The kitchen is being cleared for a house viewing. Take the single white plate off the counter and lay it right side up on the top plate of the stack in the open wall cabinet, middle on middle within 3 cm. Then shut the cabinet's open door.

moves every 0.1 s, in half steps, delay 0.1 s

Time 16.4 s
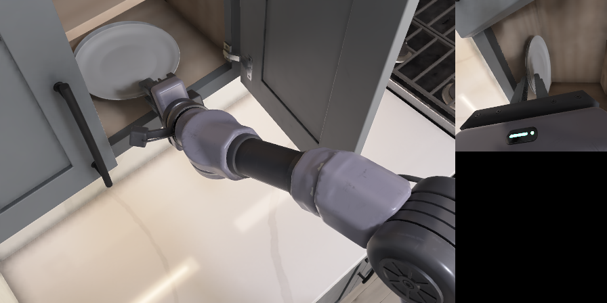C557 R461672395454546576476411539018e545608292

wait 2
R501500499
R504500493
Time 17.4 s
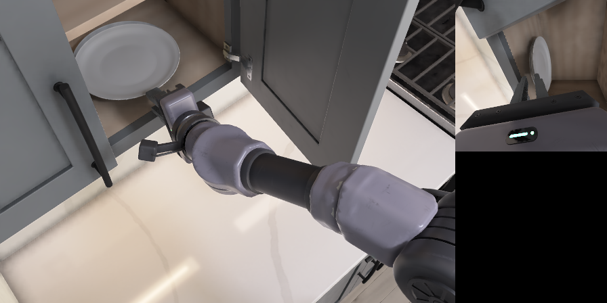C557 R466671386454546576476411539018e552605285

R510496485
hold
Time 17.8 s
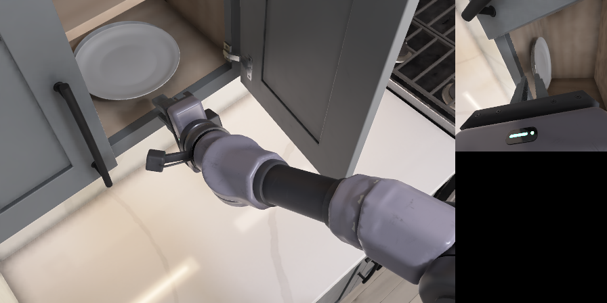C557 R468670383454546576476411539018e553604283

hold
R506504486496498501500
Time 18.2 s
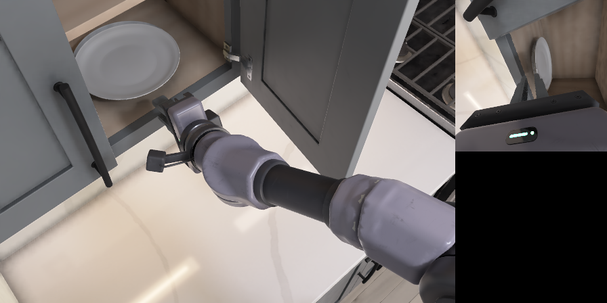C557 R469671381453547574476412541018e556604281

R537524429483486505500
R543530415477482505500
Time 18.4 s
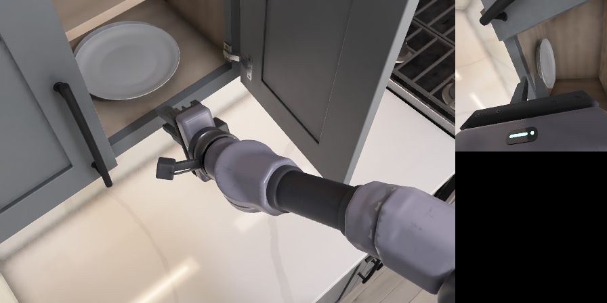C557 R472673374449550570476414544018e561603276

R546534407474482505500
R549534404473482503500
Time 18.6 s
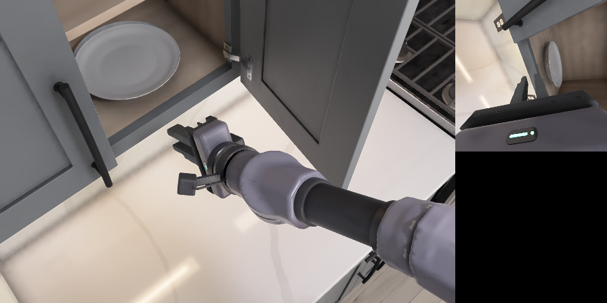C557 R477675364443554562474417549018e568602270

R551536405472480502500
R555538410472482499500
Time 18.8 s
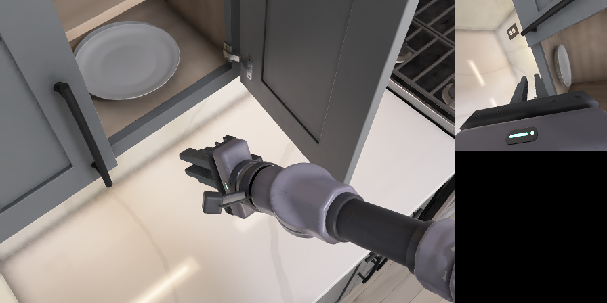C557 R483678353438558552472421555018e574603263

R555534415470482498500
R553530428472480496500
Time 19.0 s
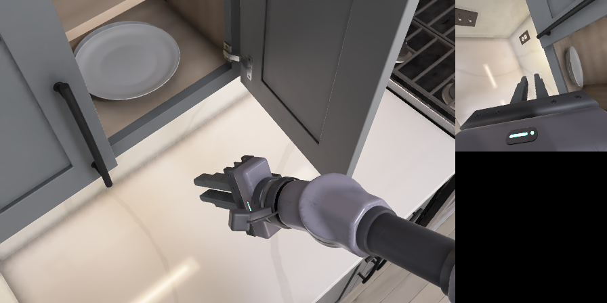C557 R489682344435563542469427561018e577604257

R554528441473480495500
R557528452476482495500
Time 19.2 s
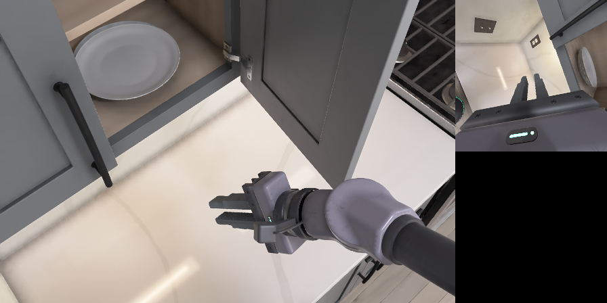C557 R496686334432568528462435566018e577605253

R559528463478480494500
R567530472480480494500
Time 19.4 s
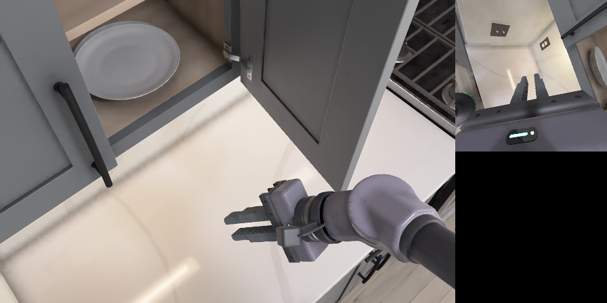C557 R501688331432570521458439568018e575605251

R578530484483480497500
R591526494487482498500
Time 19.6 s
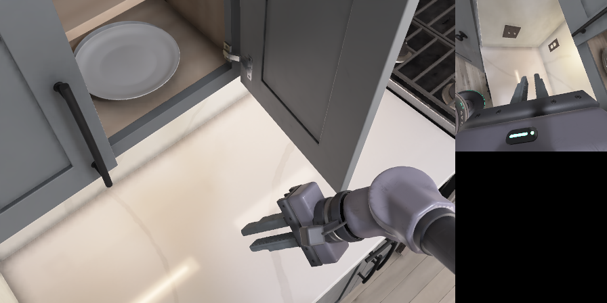C557 R509691328432572511452444568018e571604253

R599522503494488500500
R604514509501494501500
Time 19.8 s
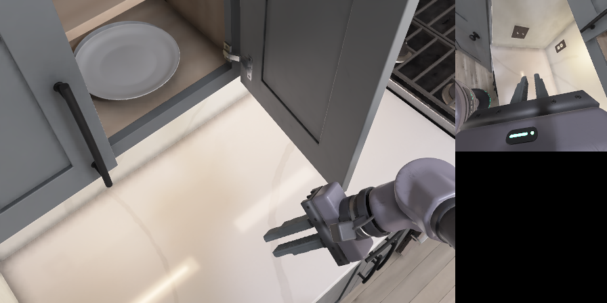C557 R522694328430572504448446567018e567603257

R606506513507500502500
R605494524513506499500
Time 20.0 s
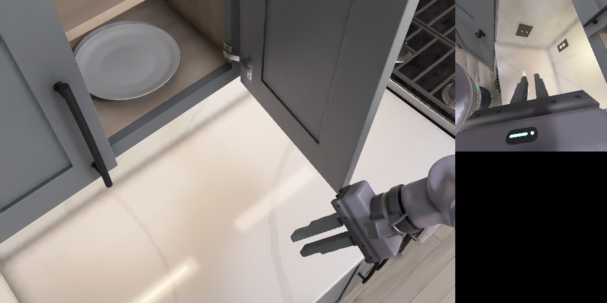C557 R531694329429571505449444565018e565603261

R601484537517512495500
R595476551520514492500
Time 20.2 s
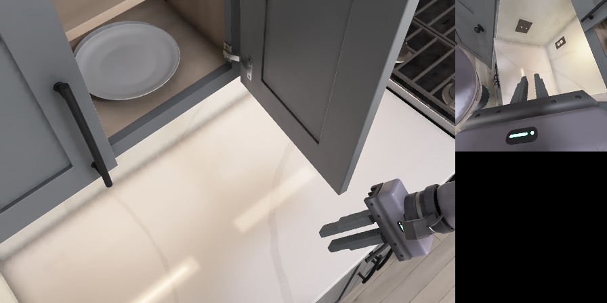C557 R542693332429570512451440564018e564603263

R586468562520514492500
R573464577519512493500
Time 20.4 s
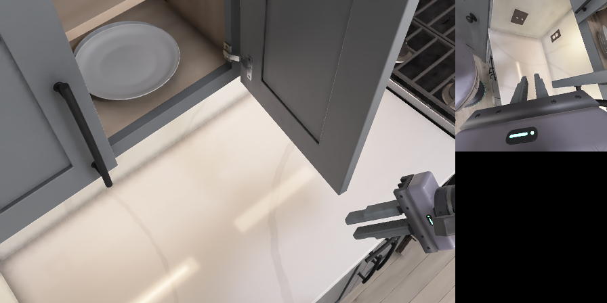C557 R552690338432570521453437562018e564603265

R557460589517510492500
R534458597514506492500
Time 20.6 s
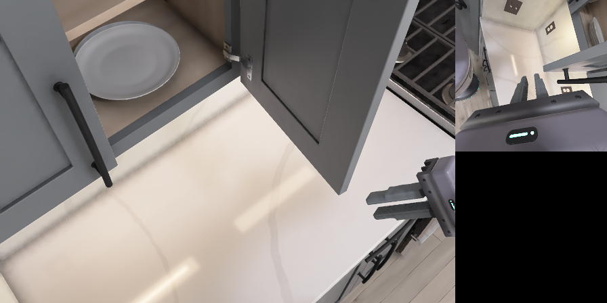C557 R560686347434570528454434559018e566602269

R513458598513502493500
R483458587510498493500
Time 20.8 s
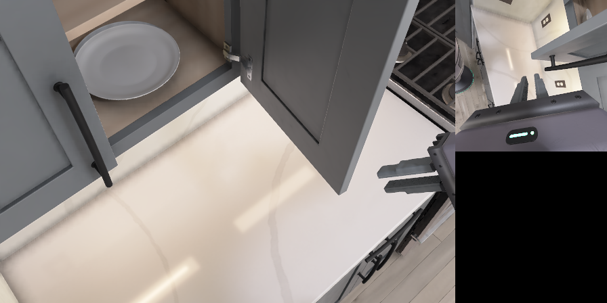C557 R562681357437571531453433557018e569602273

R460462565507496496500
R454476521506494500500
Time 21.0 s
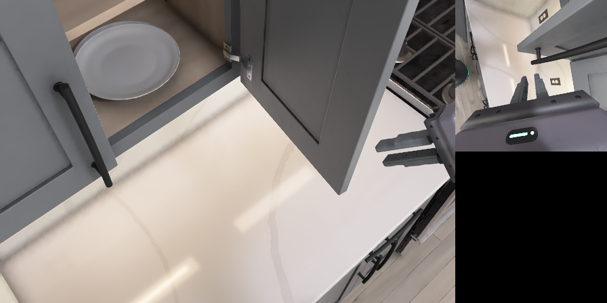C557 R560677366438572532450432554018e570602276

R457490480503494503500
R460494464501496504500
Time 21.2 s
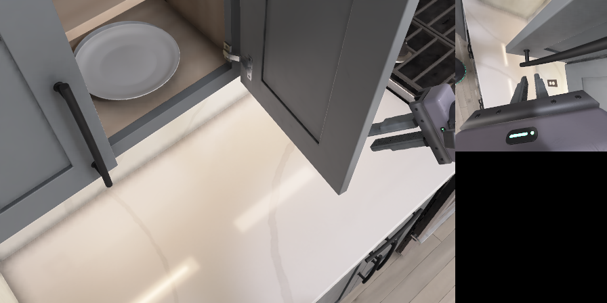C557 R554675366437571531449432552018e569602273

R457498461500496506500
R443498455498492507500
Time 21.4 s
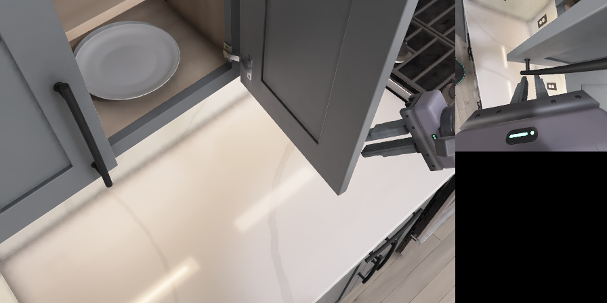C557 R549675361435570530450431551018e567602269

R426498448498490507500
R412498448498488507500
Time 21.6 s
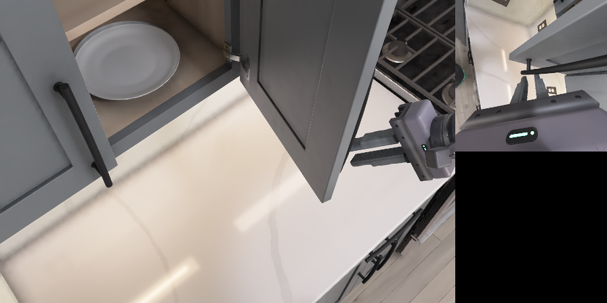C557 R543675357433569528449430550018e566603264

R404498451497488508500
R398498462497488508500
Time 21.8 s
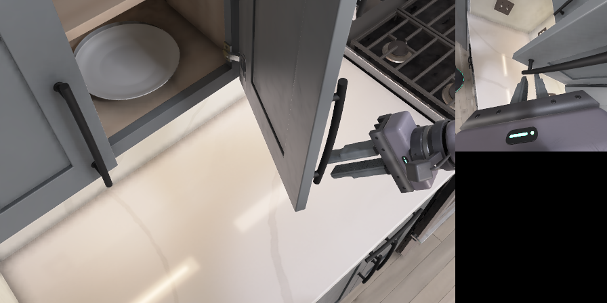C557 R533675352430567525449429549018e566603260

R393498472497488508500
R392500481497488508500
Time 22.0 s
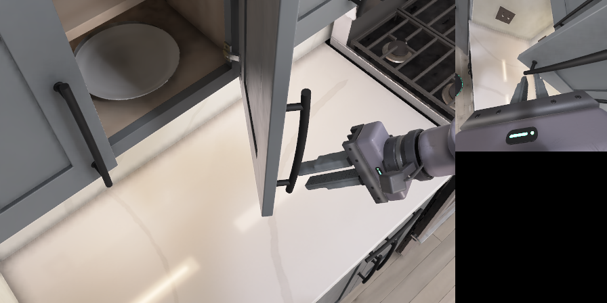C557 R521675348428566522449429548018e567603258

R391498487497488508500
R393496497497488508500
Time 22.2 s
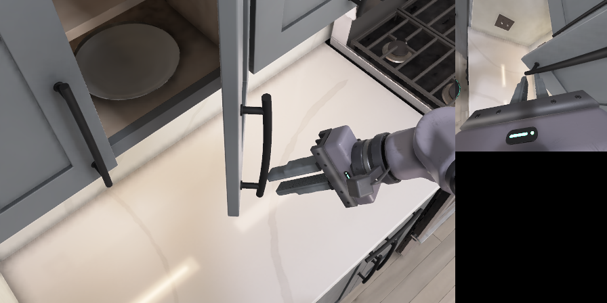C557 R509675346426565518449428547018e569603261

R391498510495488510500
R392498522495488510500
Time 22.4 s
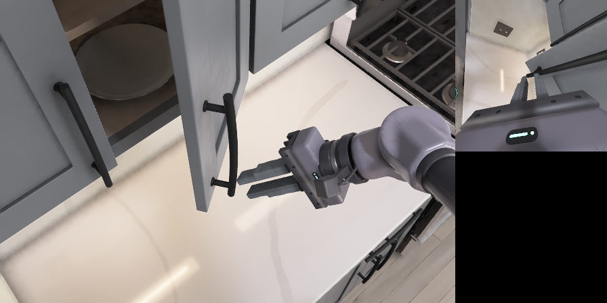C557 R498675346424563514448428545018e568602268

R396498530496488507500
R407498530496490507500
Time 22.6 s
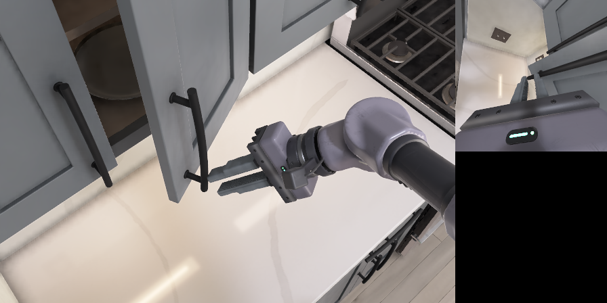C557 R486675349422562509448427545018e565603276

R420498532497492508500
R437498532498494507500
